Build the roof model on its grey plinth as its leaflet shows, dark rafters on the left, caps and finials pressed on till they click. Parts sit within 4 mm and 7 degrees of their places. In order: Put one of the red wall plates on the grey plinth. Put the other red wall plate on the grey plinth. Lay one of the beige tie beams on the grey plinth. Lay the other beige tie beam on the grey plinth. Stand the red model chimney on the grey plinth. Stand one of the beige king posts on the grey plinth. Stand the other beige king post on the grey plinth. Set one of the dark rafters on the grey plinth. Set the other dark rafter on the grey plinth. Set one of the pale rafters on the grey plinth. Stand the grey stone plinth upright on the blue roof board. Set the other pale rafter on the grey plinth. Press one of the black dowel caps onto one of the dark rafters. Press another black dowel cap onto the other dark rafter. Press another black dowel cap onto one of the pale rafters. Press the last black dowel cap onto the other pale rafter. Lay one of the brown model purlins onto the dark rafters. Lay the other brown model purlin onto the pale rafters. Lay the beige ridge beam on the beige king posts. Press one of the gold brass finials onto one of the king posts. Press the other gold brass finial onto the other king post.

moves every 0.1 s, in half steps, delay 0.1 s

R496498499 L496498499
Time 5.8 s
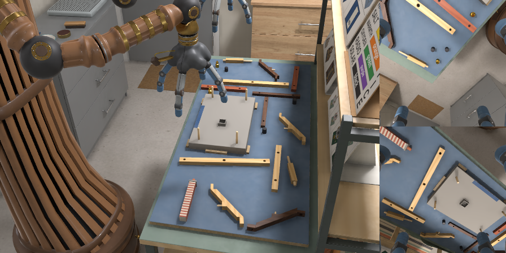C537 R489689540500600500535500594196t500390679i609500679m500609679r391500679e397625491 L522684674500600500465499406196t500610679i610500679m500390679r390500679e425649659

B502501501
B507504503
B514508505
B521512508
B527516511
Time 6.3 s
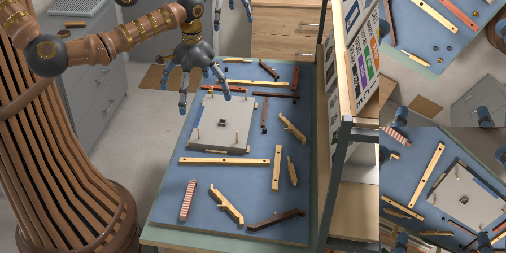C537 R495688543500600500534500594196t500390679i609500679m500609679r391500679e405625493 L526684678500600500466500406196t500610679i610500679m500390679r390500679e430648662

B533519513
B537521514
B539523515
B540524516
B540524516
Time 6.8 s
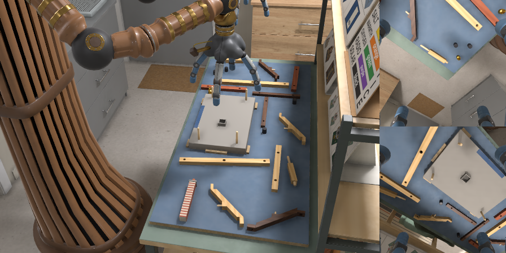C537 R522689557500600500528500596196t500390679i609500679m500609679r391500679e434625501 L546685693500600500471500404196t500610679i610500679m500390679r390500679e449649671

B539523515
B537521514
B533519513
B528516512
B523513509
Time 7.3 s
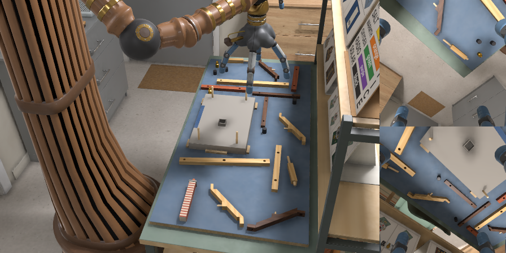C537 R546689571499600500523500597196t500390679i609500679m500609679r391500679e460625510 L563685708499600499476499403196t500610679i610500679m500390679r390500679e467649681

L493494497 B517510507
B510506504
hold
hold
hold
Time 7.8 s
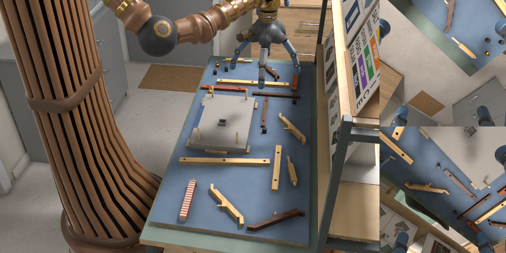C537 R552688575500600500522500598196t500390679i609500679m500609679r391500679e467625513 L566684712500600499478499403196t500610679i610500679m500390679r390500679e471649684

hold
hold
hold
hold
hold
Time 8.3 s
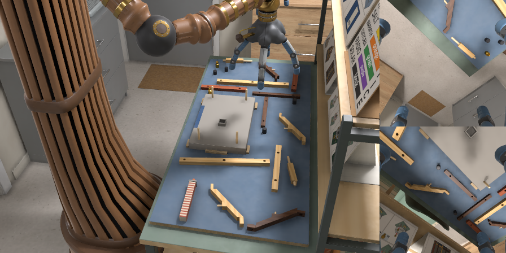C537 R552689575500600500522500598196t500390679i609500679m500609679r391500679e467625513 L567685712499600500478499403196t500610679i610500679m500390679r390500679e472648684

hold
hold
R482490478500502500500t500504500i496500500m500496500r504500500 Lt500496500i495500500m500505500r505500500
R469480456500504500500t500510500i490500500m500490500r510500500 Lt500490500i490500500m500510500r510500500
R454468434500508500500t500511500i489500500m500488500r511500500 Lt500488500i488500500m500512500r512500500
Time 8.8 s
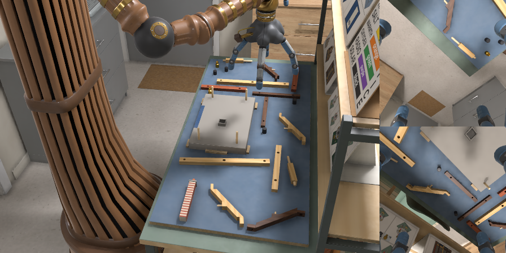C537 R549686570500600500524500597190t500395679i605500679m500605679r395500679e464626510 L566685712500600499478499403190t500605679i604500679m500396679r396500679e472649684

R441462418500510500500t500510500i489500500m500489500r511500500 Lt500490500i489500500m500511500r511500500
R433458406500512500500t500507500i489500500m500489500r511500500 Lt500493500i489500500m500511500r511500500
R430456401499514502500t500505500i489500500m500489500r511500500e437506440 Lt500495500i489500500m500511500r511500500
R432454402499516502500t500505500i489500500m500489500r511500500e448472412 Lt500495500i489500500m500511500r511500500
R432454402499516502500t500506500i489500500m500489500r511500500e456436385 Lt500494500i489500500m500511500r511500500
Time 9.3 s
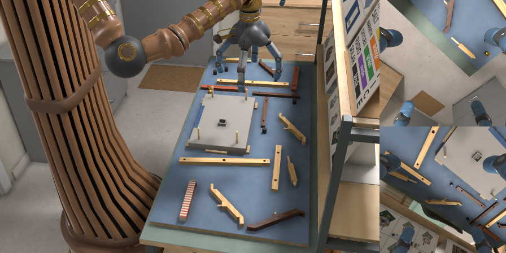C537 R532675546502600500535499594160t500408679i587500679m500587679r413500679e445629492 L566684712500600499478499403159t500592679i587500679m500413679r413500679e472648684

R431456399500516504500t500508500i489500500m500489500r511500500e455412374 Lt500492500i489500500m500511500r511500500
R431456399500516504500t500508500i489500500m500489500r511500500e451400379 Lt500492500i489500500m500511500r511500500
R430454401500516504500t500509500i489500500m500489500r511500500e439426407 Lt500491500i489500500m500512500r512500500
R430454403501514503500t500509500i489500500m500489500r511500500e426454434 Lt500491500i488500500m500512500r512500500
R434456409501512503500t500509500i488500500m500488500r512500500e428438435 Lt500491500i488500500m500512500r512500500
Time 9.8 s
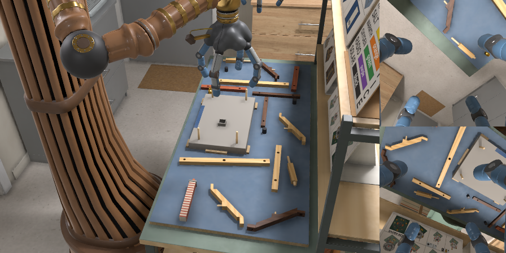C537 R514663519502600499549500587131t500421679i571500679m500571679r429500679e426610464 L566684711500600500478499403130t500579679i570500679m500430679r430500679e472649684

R441460418501510503500t500509500i488500500m500488500r512500500e441408429 Lt500491500i488500500m500512500r512500500
R455468438501508503500t500509500i488500500m500488500r512500500e456424447 Lt500491500i488500500m500512500r512500500
R470480459t500511500i487500500m500488500r513500500e471462474 Lt500489500i488500500m500512500r512500500
R488490481t500512500i487500500m500487500r513500500e493490495 Lt500488500i487500500m500513500r513500500
R496496494499500502500t500512500i487500500m500487500r513500500 Lt500488500i487500500m500513500r513500500
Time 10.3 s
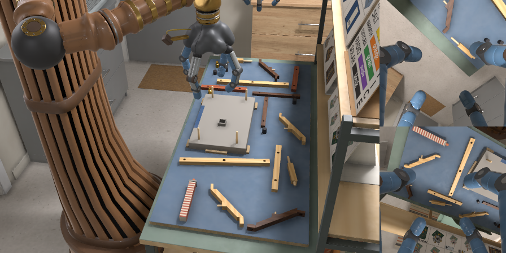C537 R504657505501600500554499584101t500434679i555500679m500555679r445500679e414597453 L566684711500600500478500403100t500565679i554500679m500446679r446500679e472649684

Rt500513500i487500500m500487500r513500500 Lt500487500i487500500m500513500r513500500
Rt500513500i487500500m500487500r513500500 Lt500487500i487500500m500513500r513500500
Rt500513499i493500499m500494499r507500499 Lt500487500i487500500m500512500r512500500
Rt500513499i494500499m500494499r506500499 Lt500487500i494500500m500506500r506500500
R497496503t500513500i496500500m500496500r504500500 Lt500487499i495500499m500505499r505500499
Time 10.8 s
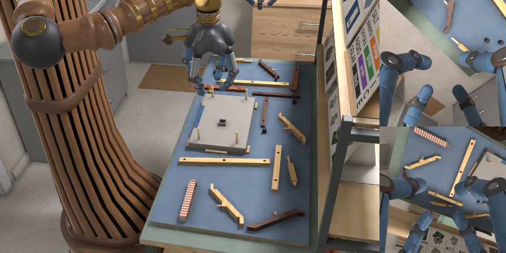C537 R504657504500600500554500584062t500456679i538500679m500538679r462500679e413597453 L566684711500600500478500403059t500543679i535500679m500465679r465500679e472648684

R497496503t500502499i493500498m500493498r507500498 Lt500498499i496500499m500504499r504500499
Rt500501500i499500500m500499500r501500500 Lt500494497i487500495m500513495r513500495
Rt500503500i499500500m500499500r501500500 Lt500496500i499500500m500501500r501500500
Rt500509498i491500497m500491497r509500497 Lt500497501
Rt500501500i500500501m500500501r500500501 Lt500499501
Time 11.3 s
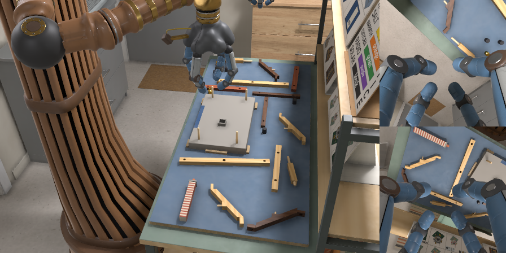C537 R504656505500600500554500584048t500465678i532500678m500533678r468500678e413597453 L566684711500600500478500403044t500534678i529500678m500471678r471500678e472648684

Rt500501500i499500500m500499500r501500500 Lt500498499i497500499m500503499r503500499
Ri505500502m500505502r495500502 L500498500500502500500t500491496i486500494m500514494r514500494
Rt500501501 L505496498500506500500t500500501i499500500m500501500r501500500
L509494493499510497500t500501502i506500502m500495502r495500502
L513492488500514496500
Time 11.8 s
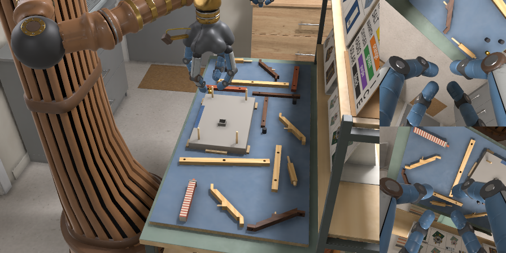C537 R504656505500600500554500584048t500466679i533500679m500534679r467500679e413597453 L567684711500600500475500403036t500530677i525500676m500475676r475500676e473648684

L519490484500520496500
L523488479500524496500
L526486476498528495500m500499500r499500500e518490509
L529484473498532495500e519488511
L532482471500536494500e521486508
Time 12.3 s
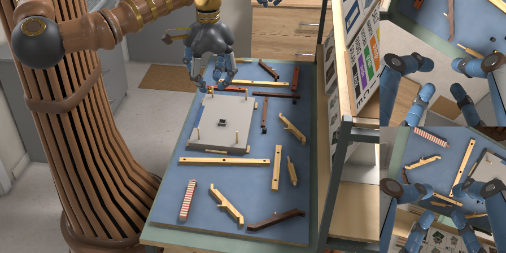C537 R504656505500600500554500584049t500466679i534500679m500534679r466500679e413597452 L575681704504600498451500413045t500533679i532500679m500468679r468500679e476646685

L535482468501540492500e521486506
L537478463499544491500e525484507
L539476459499546491500e527482508
L538478456501550492500e527482508
L538478455501552492500e529480509
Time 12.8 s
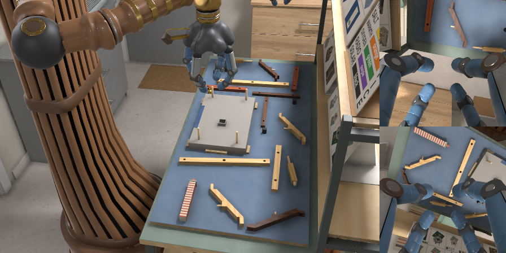C537 R504656505500600500554500584049t500466679i534500679m500534679r466500679e413597452 L586675693510599496419506441045t500533679i532500679m500468679r468500679e482642687

L537476452502556490500e528478511
L537476452504558491500e528476511
L533478451504560491500e528476511
L532478448504562491500e529476513
L530480449505562491500e529474513
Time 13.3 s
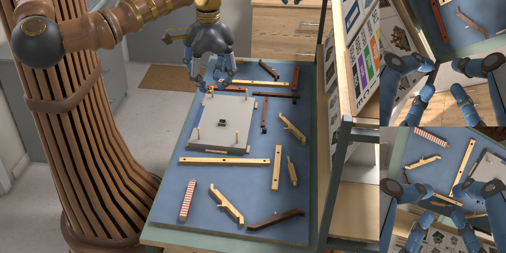C537 R504656505500600500554500584049t500466679i534500679m500534679r466500679e413597453 L597670679515599493401514494045t500533679i532500679m500468679r468500679e489637690

L527482450505564491500e529474513
L523484449505566491500e529472513
L520488452507566492500e529472515
L518488458507564492500e529470515
L515492459507564494500e527470514
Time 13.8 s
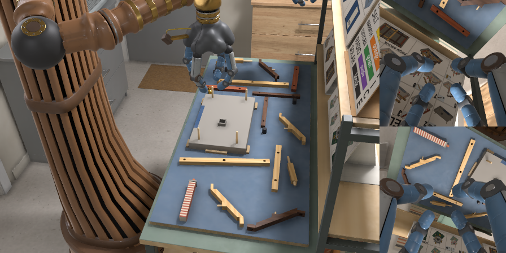C537 R504656505500600500554500584049t500466679i534500679m500534679r466500679e413597452 L604666665516598491417519553045t500533679i532500679m500468679r468500679e495630694

L512494462507566494500e527468514
L508500467508564495500e526468516
L504502472508564495500e523468517
L503504475508562496500e524468515
L501506481508560496500e524468515
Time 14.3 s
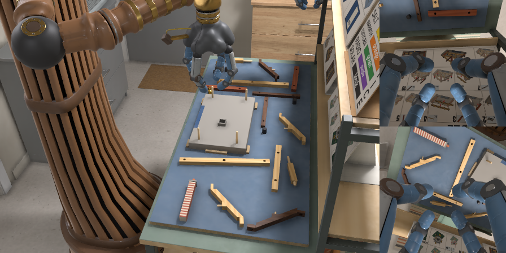C537 R504656505500600500554500584049t500466679i534500679m500534679r466500679e413597452 L607666656514598490464515592045t500533679i532500679m500468679r468500679e501622699

L499510485510560497500e522468515
L497512490509558499500e522466515
L498512493508556501500e523464513
L500512496508554501500r498498501e526462510
L500514500509552504500r497498501e525462507
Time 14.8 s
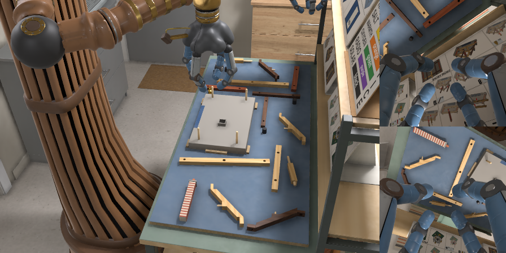C537 R503656505500600500554500584049t500466679i534500679m500534679r466500679e413597453 L606670654512599491517507598045t500533679i532500679m500468679r469501678e504616705

L499516504509550504500e526462505
L495516507509546504500e523464507
L493516512509542505500r499500500e521466506
L489514517507540505500r500501500e519472507
L490512522505536504500r501501500e514474507
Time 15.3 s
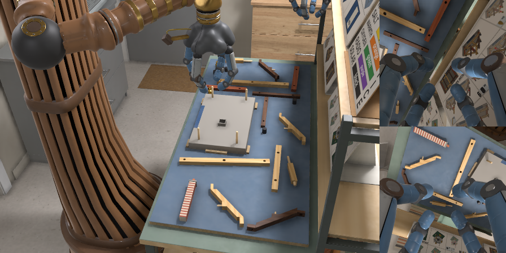C537 R504657504500600500554500584049t500466679i534500679m500534679r466500679e413597452 L605676656506600495557501582045t500533679i532500679m500468679r467499679e508608709

L490512522505534504500e513474505
L492512521503532503500e512476502
L493514519503528503500e512480502
L495512519504524501500e510482502
L494510517504520501500e508484501
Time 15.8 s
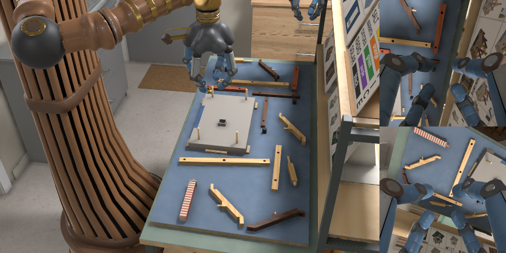C537 R504656505500600500554500584049t500466679i534500679m500534679r466500679e413597452 L604680661502600498578500563045t500533679i532500679m500468679r468500679e510603713

L494506517501518503500e509484499
L494506517501516503500e510488497
L494504515502512501500e508490496
L494504511502510501500e508492495
L495500507
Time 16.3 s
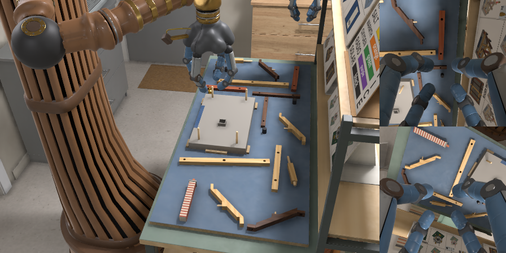C537 R504656505500600500554500584049t500466679i534500679m500534679r466500679e413597452 L603682665500600499586500552045t500533679i532500679m500468679r468500679e510600715

L497498503500504500500
L497498501
hold
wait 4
L495496502
hold
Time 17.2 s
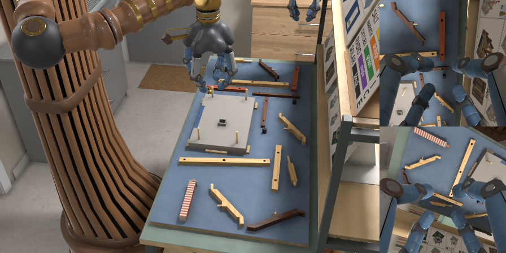C537 R504656505500600500554500584049t500466679i534500679m500534679r466500679e413597452 L603682665500600500587500550045t500533679i532500679m500468679r468500679e510600715

hold
hold
R497500501 L497500501
R497508501e508508501 L497508501e506506489
R497518501e508518501 L497518501e506516489
R497528501e508530501 L496528500e506528489
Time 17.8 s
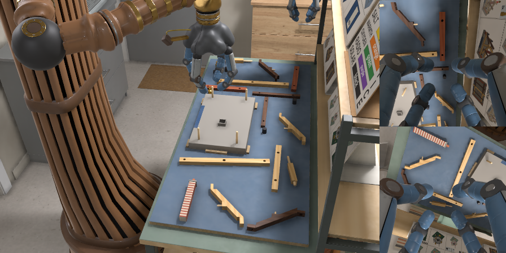C537 R504659505500600500554500584049t500466679i534500679m500534679r466500679e413599452 L602684666500600500587500550045t500533679i532500679m500468679r468500679e510602715

R497536501e508538501 L497536501e506534489
R497544501e507544503 L497544501e507540488
R497546501e506544502 L497546501e507540488
R497544501e506542502 L497544501e507540488
R496540500e508540501 L497540501e506540489
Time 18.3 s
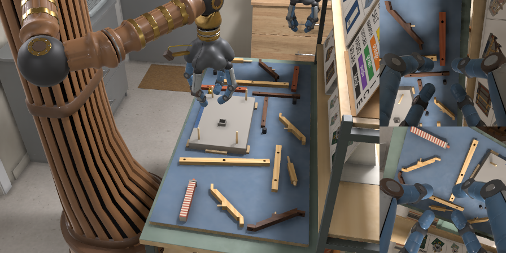C537 R504671505500600500554500584049t500466679i534500679m500534679r466500679e413610453 L603696666500600500587500550045t500533679i532500679m500468679r468500679e510613715

R496540500e508542501 L496538500e506540489
R497540501e508542501 L496538500e506540489
R497538501e510540502 L497536501e506538489
R497538501e510540502 L497538501e506538489
R497536501e508540501 L497538501e506538489
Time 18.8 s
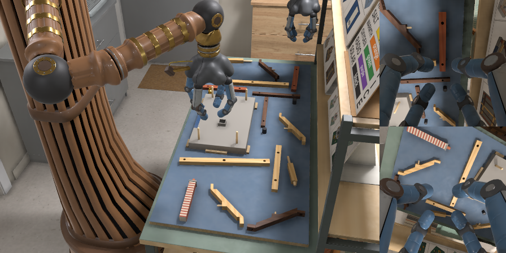C537 R503682505500600500554500584049t500466679i534500679m500534679r466500679e413621453 L602707665500600500587500550045t500533679i532500679m500468679r468500679e510625715

R497540501e508540501 L497540501e506538489
R497538501e508540501 L497538501e506538489
R497536501e510540502 L497536501e505536491
R497536501e508540501 L497536501e505538491
R497540501e508542501 L497538501e506540489
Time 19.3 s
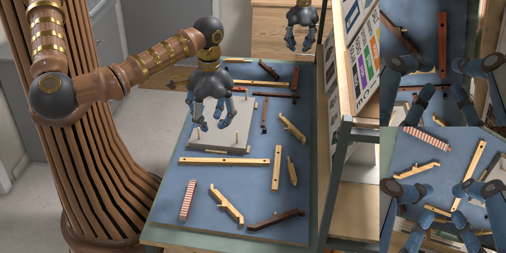C537 R503693505500600500554500584049t500466679i534500679m500534679r466500679e413632453 L602718666500600500587500550045t500533679i532500679m500468679r468500679e510635715

R497540501e508542501 L497540501e506540489
R499542502e508542501 L497540501e506540489
R499538502e508540501 L497538501e505538491
R497536501e508540501 L497538501e505538491
R497538501e508540501 L497538501e505538491
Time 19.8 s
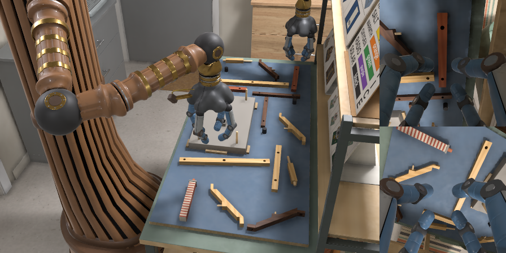C537 R504704505500600500554500584049t500466679i534500679m500534679r466500679e413643453 L603729666500600500587500550045t500533679i532500679m500468679r468500679e510647715

R497538501e508540501 L496538500e505538491
R497536501e508540501 L497534501e505536491
R497530501e508536501 L497528501e507534492
R498522499e509530499 L497520501e507528494
R498510499 L497510501e507516492
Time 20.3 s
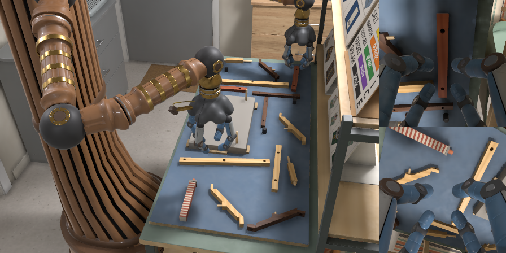C537 R504713505500600500554500584049t500466679i534500679m500534679r466500679e413653453 L602738666500600500587500550045t500533679i532500679m500468679r468500679e510657715

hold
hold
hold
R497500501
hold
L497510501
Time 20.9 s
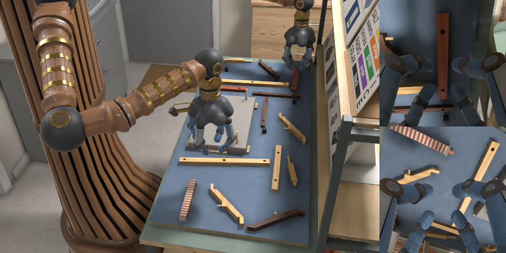C537 R503713505500600500554500584049t500466679i534500679m500534679r466500679e413653452 L602739666500600500587500550045t500533679i532500679m500468679r468500679e510657715

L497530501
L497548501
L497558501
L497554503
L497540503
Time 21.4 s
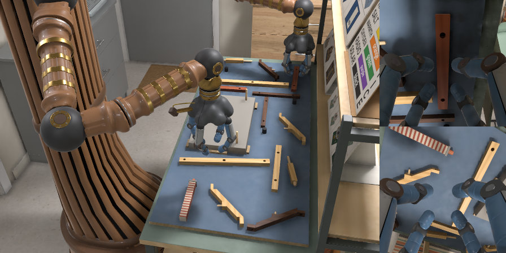C537 R503713505500600500554500584049t500466679i534500679m500534679r466500679e413653452 L602750666499600499587501550045t500533679i532500679m500468679r468500679e509662711

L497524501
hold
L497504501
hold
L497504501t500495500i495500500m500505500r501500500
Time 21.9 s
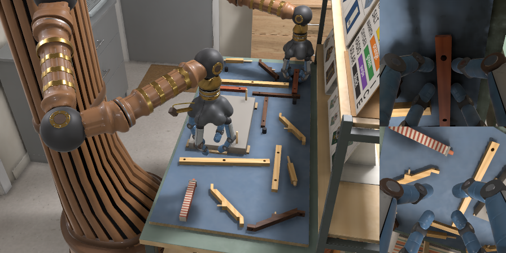C537 R503713505500600500554500584049t500466679i534500679m500534679r466500679e413653452 L602754666500600500587500550045t500532679i532500679m500468679r468500679e509663710

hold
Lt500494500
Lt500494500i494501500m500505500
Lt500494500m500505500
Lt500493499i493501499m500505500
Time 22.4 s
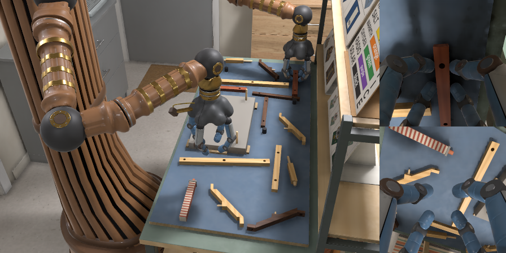C537 R503713505500600500554500584049t500466679i534500679m500534679r466500679e413653453 L602753666500600500587500550034t500527680i530499680m500473679r469500679e509663710

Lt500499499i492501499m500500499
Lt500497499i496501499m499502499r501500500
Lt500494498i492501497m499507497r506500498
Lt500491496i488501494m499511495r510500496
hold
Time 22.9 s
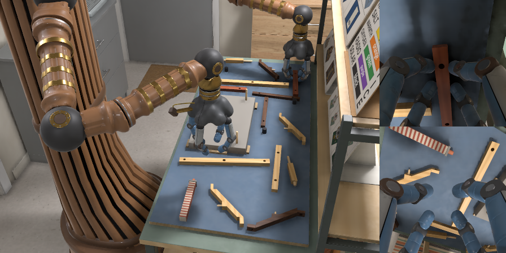C537 R503713505500600500554500584049t500466679i534500679m500534679r466500679e413653453 L602753666500600501587500550030t500524680i529499680m501475679r471500679e510663710

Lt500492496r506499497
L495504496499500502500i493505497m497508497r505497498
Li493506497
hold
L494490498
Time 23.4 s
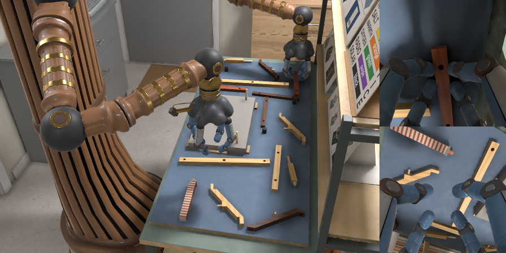C537 R503713505500600500554500584049t500466679i534500679m500534679r466500679e413653452 L603754666500600501586500550026t500523679i525496678m502477678r473502677e510663709

L496464499500500500500i493507497m496508497r504496498
L479440492500508500500e501480526
L448428472500524500500
L420438457500542500500i493508497m495508496r505495498
L404456447499556502500
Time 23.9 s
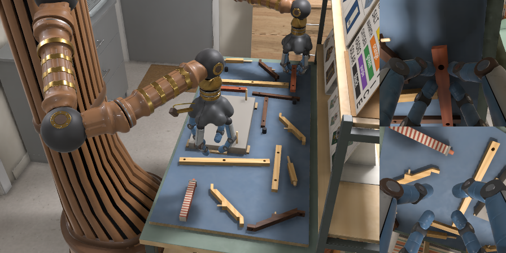C537 R504713505500600500554500584049t500466679i534500679m500534679r466500679e413654452 L596741662501600501592499539026t500523679i525497678m502478679r473502678e506661719

L403472446499564504500
L407480446499566504500e490494522
L411482447499566502500
L414482451499568502500
L414482451499568504500m494508496r505494498
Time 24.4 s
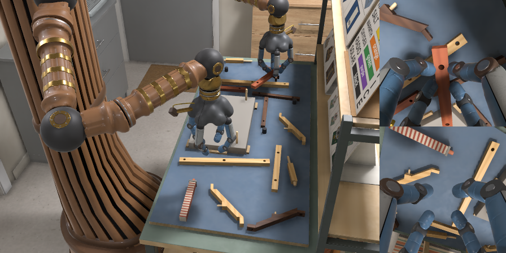C537 R504713505500600500554500584049t500466679i534500679m500534679r466500679e413654452 L571735647502600501598498481026t500523679i525497678m502478678r473501678e502660727

L412482450499566504500
L410480449499566502500
L406480448499566502500
L403482445501562503500
L403484445501556503500
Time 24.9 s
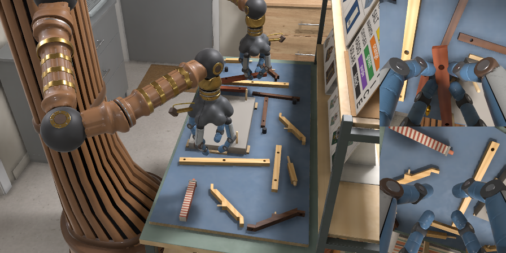C537 R503713505500600500554500584049t500466679i534500679m500534679r466500679e413654452 L547730633502600500568499427026t500523679i525497678m502478679r473501678e503656728

L419494455499544502500
L445506471499528502500
L470512484499514502500
hold
hold
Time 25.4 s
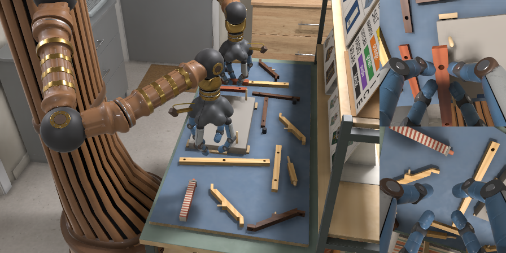C537 R503713504500600500554500584049t500466679i534500679m500534679r466500679e413654452 L532730624501600500545499410026t500523679i525497678m502478679r473501678e505656725

hold
hold
L493502491499498502500
L489508483
L489510483501498503500
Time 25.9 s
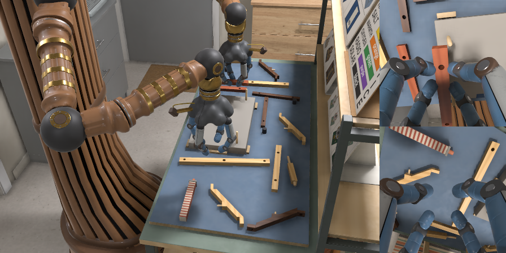C537 R503713505500600500554500584049t500466679i534500679m500534679r466500679e413654452 L531731623500600499545499411026t500523679i525497678m502478679r473501678e505658724

L492508486
L495506492
L498504499
L499504504
L497506503
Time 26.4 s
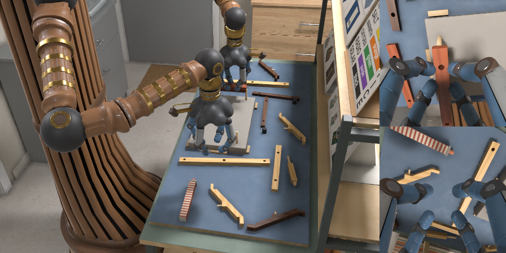C537 R503713504500600500554500584049t500466679i534500679m500534679r466500679e413654452 L530733620499600500546500411026t500523679i525497678m502478678r473501678e506659721

L497508503
L497512501
hold
hold
hold
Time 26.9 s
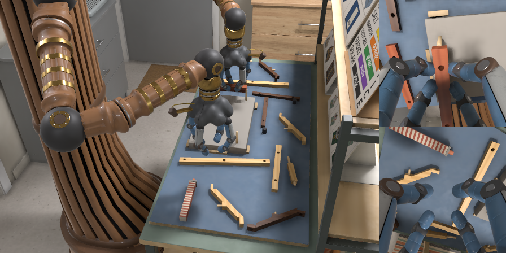C537 R503713504500600500554500584049t500466679i534500679m500534679r466500679e413654453 L530733620500600500546500411026t500523679i525497678m502478678r473501678e506659721

L497498501
L497486501
L497480501
L497480501t501492496m493508496
L497488501
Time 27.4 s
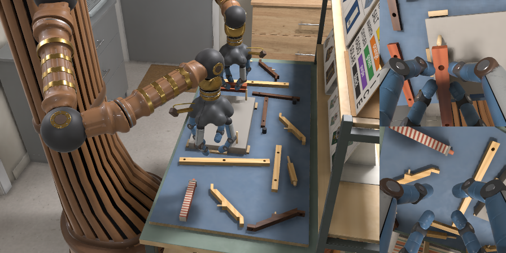C537 R504713505500600500554500584049t500466679i534500679m500534679r466500679e413654452 L530730620499600500546500411026t500523679i525497678m502478678r473501678e507658721

hold
L499498502
hold
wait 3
L499498504
hold
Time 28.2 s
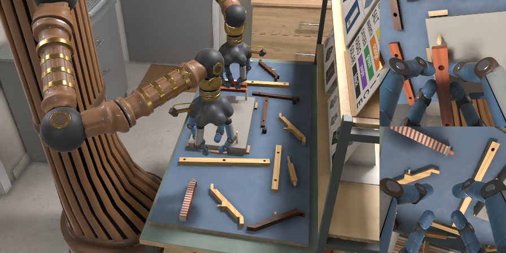C537 R503713505500600500554500584049t500466679i534500679m500534679r466500679e413654452 L530730620499600500546500411026t500523679i525497678m502478678r473501678e507657721

L499500502
hold
hold
L497498514499500502500
L495498526
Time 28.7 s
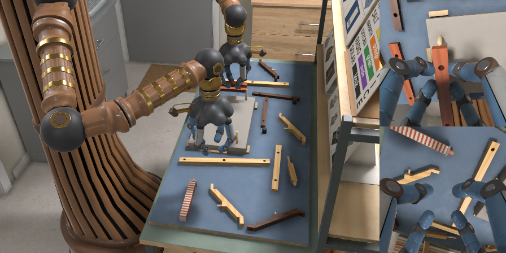C537 R503713504500600500554500584049t500466679i534500679m500534679r466500679e413654452 L530730621499600500546501411026t500523679i525497678m502478678r473501678e506657722

L496498528
L495498524499500502500
L496500516
L498500506
hold
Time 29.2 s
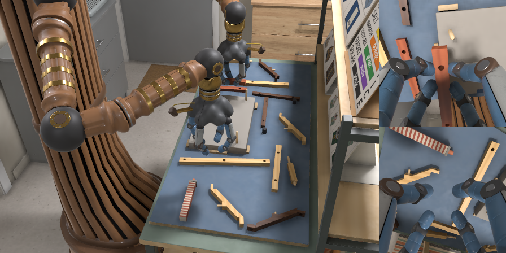C537 R503713505500600500554500584049t500466679i534500679m500534679r466500679e413654452 L529730625498600499546500411026t500523679i525497678m502478678r473501678e504657727

hold
L495504490
L491508479498500499500
L491510479
L493508485
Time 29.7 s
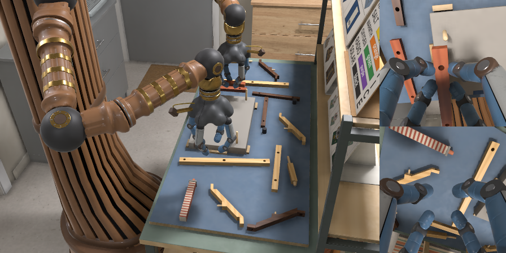C537 R503713505500600500554500584049t500466679i534500679m500534679r466500679e413654452 L528732622498600499546500411026t500523679i525497678m502478678r473501678e505658724

L495506492498500499500
L497506497
L497506501
L497506501
L499506502
